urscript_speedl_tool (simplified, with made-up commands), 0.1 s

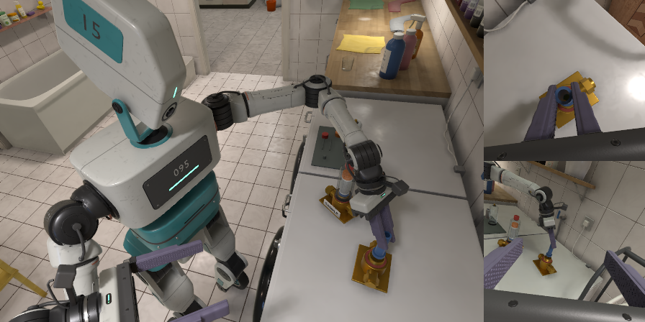R -105 476 224, 91 17 39, 42 -20 -89, 128. L 315 716 409, 28 89 -36, -79 0 -62, 21. Base. Camera 1702, -7 69 72, 100 10 0

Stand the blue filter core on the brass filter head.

right: speedl(in_tool([0.000, 0.000, 0.000, 0.00, 0.00, 0.00]), a=5)
right: rq_move(0)
left: speedl(in_tool([0.000, 0.000, 0.000, 0.00, 0.00, 0.00]), a=5)
left: rq_move(223)
set_base([0.000, 0.000, 0.00])
